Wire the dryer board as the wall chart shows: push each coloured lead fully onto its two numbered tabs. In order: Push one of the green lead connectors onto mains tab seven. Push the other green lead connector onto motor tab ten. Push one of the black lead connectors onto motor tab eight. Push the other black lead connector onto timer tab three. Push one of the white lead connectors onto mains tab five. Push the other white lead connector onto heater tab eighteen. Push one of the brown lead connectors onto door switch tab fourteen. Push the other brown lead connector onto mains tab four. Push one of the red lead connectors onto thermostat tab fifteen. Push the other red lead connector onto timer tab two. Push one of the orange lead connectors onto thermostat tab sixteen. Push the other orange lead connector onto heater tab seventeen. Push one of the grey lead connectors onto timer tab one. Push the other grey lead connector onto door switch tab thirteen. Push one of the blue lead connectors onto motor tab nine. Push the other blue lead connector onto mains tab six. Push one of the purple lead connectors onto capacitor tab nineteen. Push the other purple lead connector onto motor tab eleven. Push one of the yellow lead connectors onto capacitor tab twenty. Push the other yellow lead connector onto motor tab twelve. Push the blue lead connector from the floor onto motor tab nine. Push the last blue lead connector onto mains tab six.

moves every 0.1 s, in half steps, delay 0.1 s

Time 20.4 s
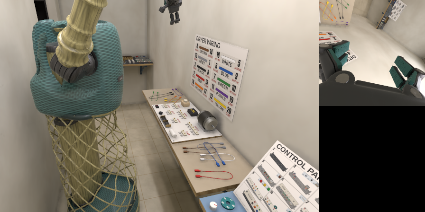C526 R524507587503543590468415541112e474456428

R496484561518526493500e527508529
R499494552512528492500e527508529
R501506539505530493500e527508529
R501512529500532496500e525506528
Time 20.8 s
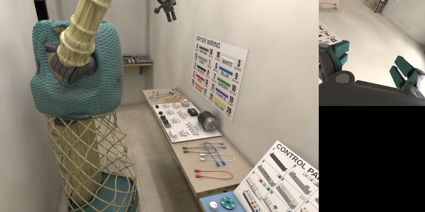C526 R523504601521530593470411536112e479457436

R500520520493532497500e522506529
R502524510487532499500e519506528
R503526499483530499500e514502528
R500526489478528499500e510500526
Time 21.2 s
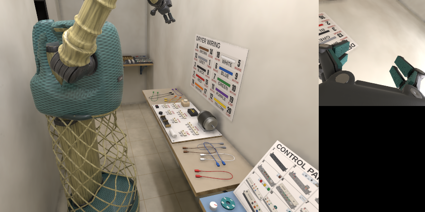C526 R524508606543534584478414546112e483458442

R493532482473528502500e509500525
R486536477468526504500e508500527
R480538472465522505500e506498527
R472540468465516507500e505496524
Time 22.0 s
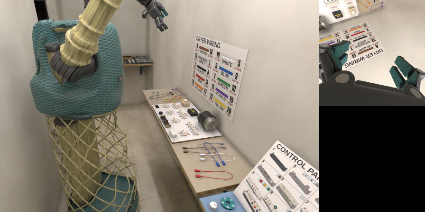C526 R515523594560567544502445583112e486458452

R454526461464502513500e505498519
R454524461465500511500e506500518
R455520463467500512500e503500519
R458516467471500512500e504500517
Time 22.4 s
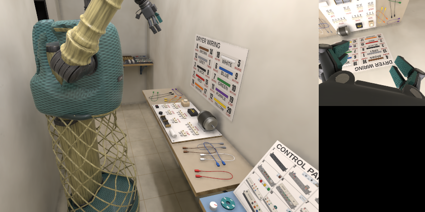C526 R505529585554581523506469595112e487458455

R461510470474498510500e503500514
R464508472476496509500e502500512
R471506477479498508500e502500512
R476504481483498508500
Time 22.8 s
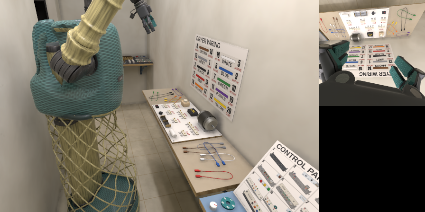C526 R496532578547588507506489599112e488458458

R480502487486498507500
R487500490491498505500
R493500495495500502500
R497500497
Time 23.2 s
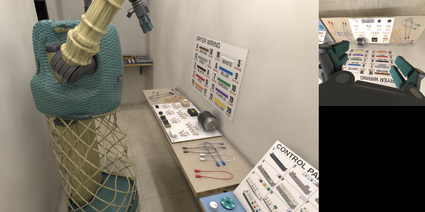C526 R492532575543590499504499600112e488458459

hold
hold
hold
B500500496
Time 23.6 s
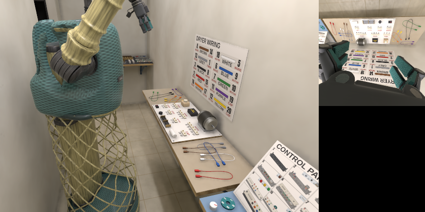C526 R491532575542591498505500600112e488458459

B500500488
R500500500 B500500479
B500500470
B500500461
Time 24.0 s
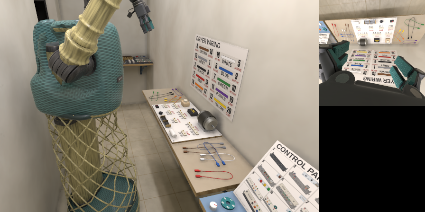C526 R493533571542591496509500600112e486458457

B500500452
B500500445
R499500497 B500500439
B500500433
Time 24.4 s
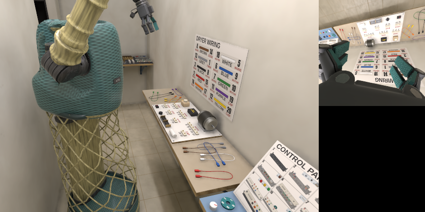C526 R499533557541591490524500597112e475458447

B500500428
B500500424
B500500421
B500500419
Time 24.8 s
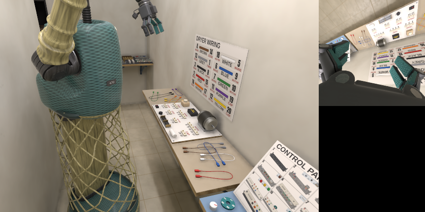C526 R502533536538591481545500589112e455458434

B500500418
B500500418
B500500420
B500500423
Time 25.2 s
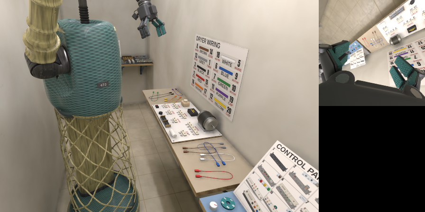C526 R501533513532591472565500576112e431458425

B500500426
B500500431
B500500436
B500500443
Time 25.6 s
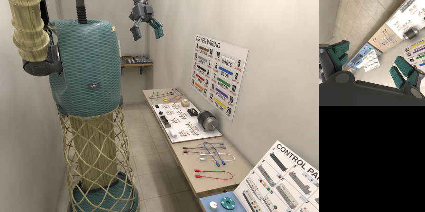C526 R495533493525591466580500560112e407458423

R502500501 B500500450
B500500457
B500500465
B500500475
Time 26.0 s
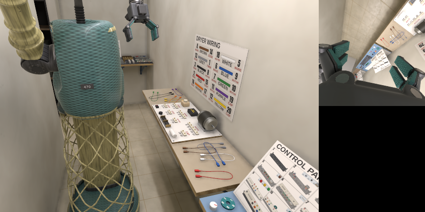C526 R489533480520591463588500547112e390458424

R501500503 B500500484
R503500503 B500500493
B495500498
B485500501
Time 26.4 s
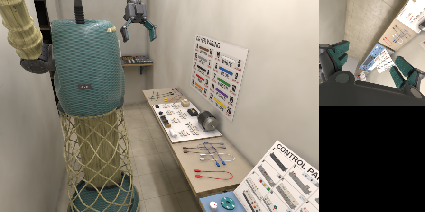C526 R487533477519591462590500544112e385458425

B474500501
B463500501
B453500500
B446500500
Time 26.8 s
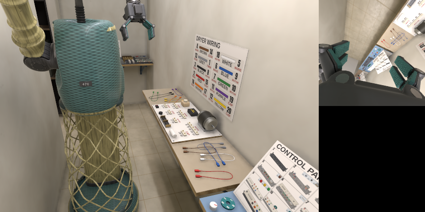C526 R484533490519591462590500544112e382458436

B440500501
B436500501
B434500500
B434500500
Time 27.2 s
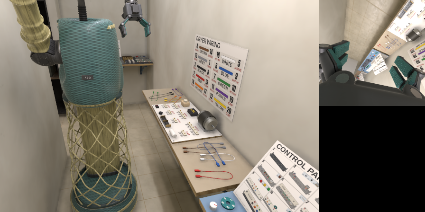C526 R479533516519591462590500544112e377458460

B437500500
B441500500
B448500501
B457500501
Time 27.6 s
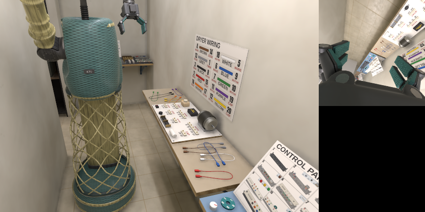C526 R472532542519590462590500544112e371458487

B467500500
B477500500
B489500500
B498500503
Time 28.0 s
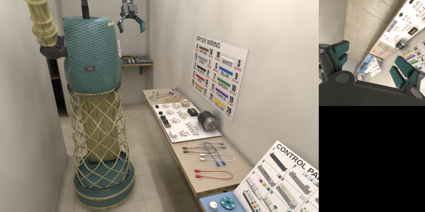C526 R469532555519590462590500544112e367458501

B500500509
R502500496 B501500517
B501500524
B501500532
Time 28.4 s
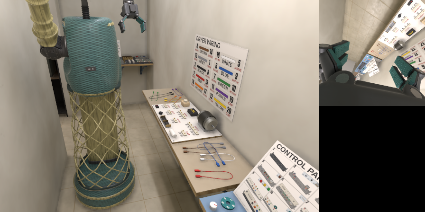C526 R471532557520591463588500547112e370458501

R502500501 B500500539
B500500546
B500500552
B500500559
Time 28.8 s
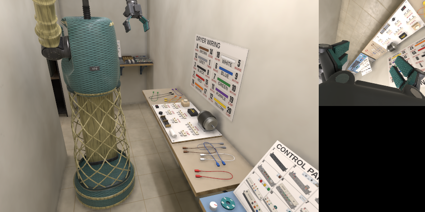C526 R477532568525591465582500558112e382458500

R501500503 B500500564
R502500501500498500500 B500500569
B500500572
B500500577
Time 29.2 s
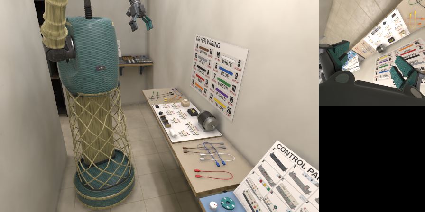C526 R483532586531591471568500573112e402458500

R499500502 B500500579
B500500581
B500500583
B500500584
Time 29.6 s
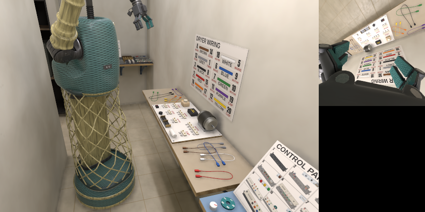C526 R485532609537591479549500587112e427458506

B500500584
R499500502 B500500584
B500500582
B500500580
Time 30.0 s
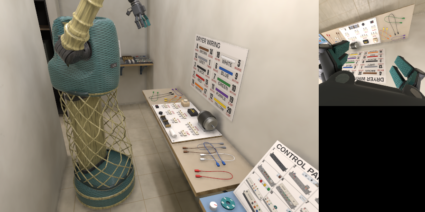C526 R481532633541591489525500597112e451458519

B500500577
B500500572
B500500569
R500500500 B500500564
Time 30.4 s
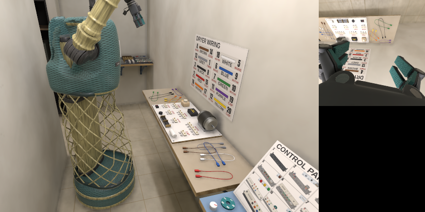C526 R473532653542591499502500600112e469458536

B500500559
B500500553
B500500547
B500500540
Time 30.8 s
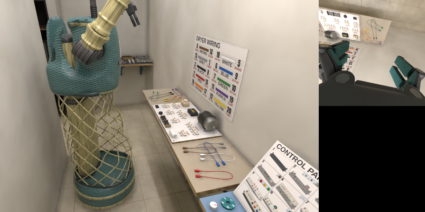C526 R464533667542591506485500599112e481458551

R501500498 B500500533
B500500525
B500500518
R501500498500502500500 B500500510
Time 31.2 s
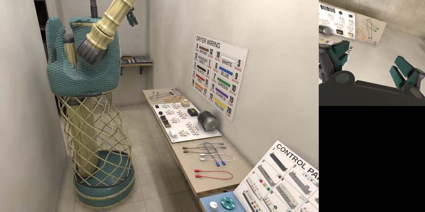C526 R458533673541591510476500597112e486458561

hold
hold
R504512500499506502500
R510530502499512502491
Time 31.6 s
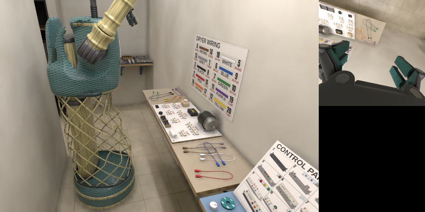C526 R457533673541591510476500597112e487458562

R518560508500522504500
R527584509499534506482
R535606511499542508500
R538618512500548511490
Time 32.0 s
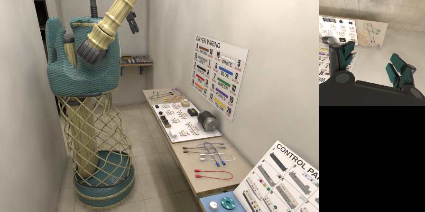C526 R462548675539592501497500600093e488459568

R541624511502550512500
R541626511504550511491
R540624513505548509500e525540554
R540622513505548509491e525544552
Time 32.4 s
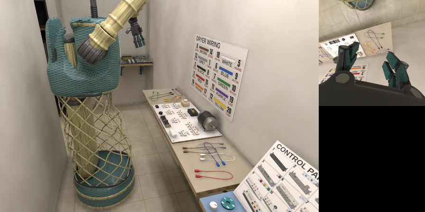C526 R471575677529595489534500594075e493467581

R538624512507550509500e531550550
R540626513508550508490e534556547
R540624513508550508500e533560545
R540624513509550508491e533562540
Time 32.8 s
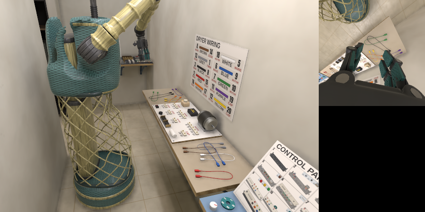C526 R480602680518597484566501575055e500478593

R540624513510550507500
R540622513511548505491
R538610512512544503500
R534600512510540502500e546580509
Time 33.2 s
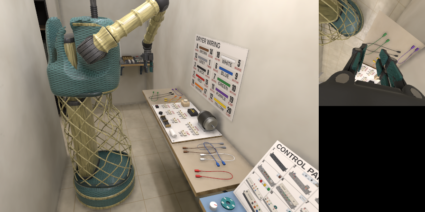C526 R488629682507599485589501545037e507493601

R532600512510540502491e548588505
R535612511510544502500
R532616512511546500500e530584517
R519610511507542499500e545608497
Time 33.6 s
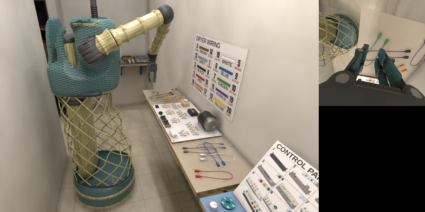C526 R496653685501599490599501514028e515510605

R511586505504532500500e551616476
R506558501503522499500e540592473
R502532501503512499497e523558482
R497512501e508522491
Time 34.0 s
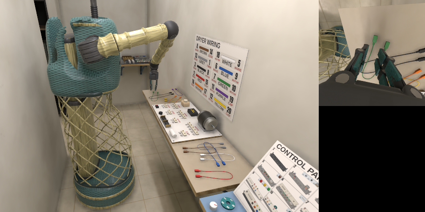C526 R498670685499600492600501493028e525533603

R497502501501502498500e502502496
Re501500498
hold
hold
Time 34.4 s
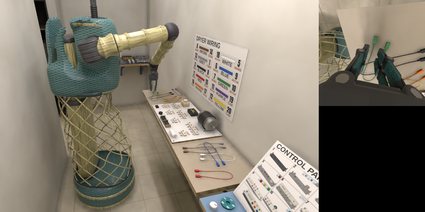C526 R498670686499600493600500491025e526536601

hold
hold
R499504502500498500500
R500508504500494500500e505520498
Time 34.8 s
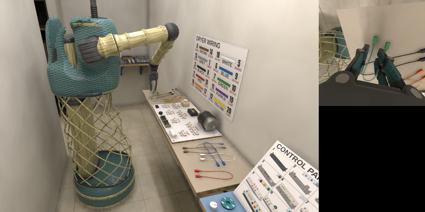C526 R498671686499600493600500491025e526536601

R499510506500494500500e507522494
R500510504500496500500e506522496
R498510506500494500500e505524498
R499510506500494500500e505524498
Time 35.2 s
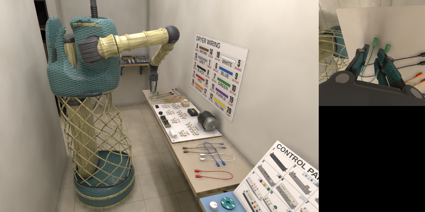C526 R498673687499600493600500495025e527540601

R500510504500496500500e503518497
R498510504e504520495
R497510501e506520492
R500510500e506520492
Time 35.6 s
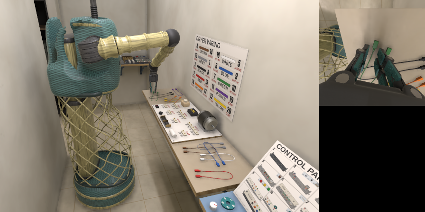C526 R497675688499600493600500498025e528545600

R500510500e507524490
R500508500e509526484
R501506498e509528484
R500506500e507532488
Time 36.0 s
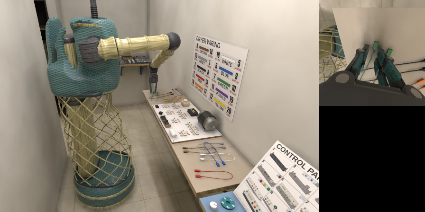C526 R498677688499600493600500498025e529550598

R499508502e507530490
R500508500e506528487
R501508498e504520491
R498508499
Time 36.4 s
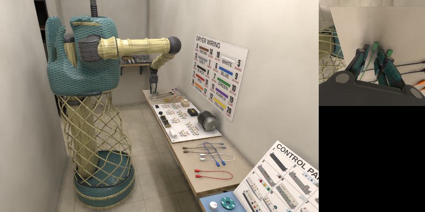C526 R498679688500600493600500498025e531557595

R500500500
hold
hold
hold
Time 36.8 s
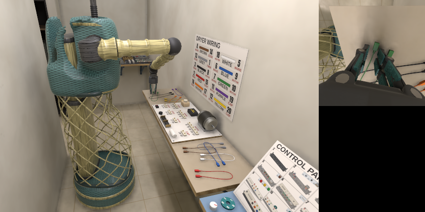C526 R497679688500600493600500498025e531558595

hold
hold
R502502501501498498488
R502504501501498498485
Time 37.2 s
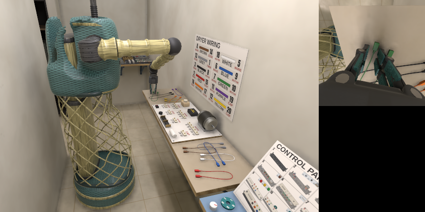C526 R498679688500600493600500498025e531558595

hold
R500502500500500500497
hold
hold
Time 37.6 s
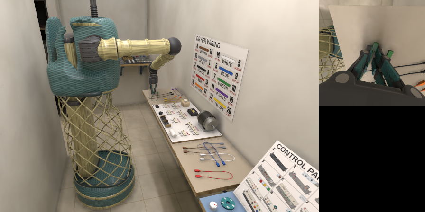C526 R498679688500600493600500499011e531558595

R500492500502502501500
R500478500504502500500
R503456497507500499500
R508436491509500499500
R529420473506500501500
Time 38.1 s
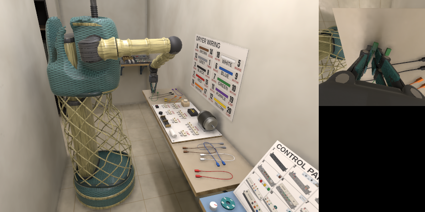C526 R498674687501600496600499498011e532555592

R548410455504500502500
R559410443
R563412440
R562410442500502500500
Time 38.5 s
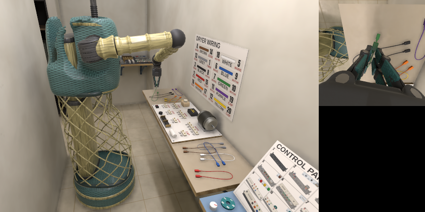C526 R507656679501600500600499498011e535542576

R558404446500506500500
R545394456499518502500
R530384470499528502500
R518378484498536499500
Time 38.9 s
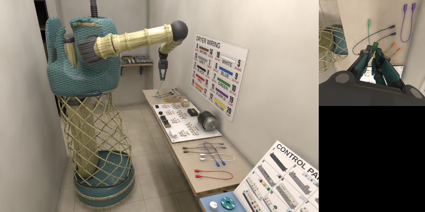C526 R519635667500600501600500492011e534528558

R506376496498544499500
R499376502497546501500
R500372500499550502500
R500374500499560502500
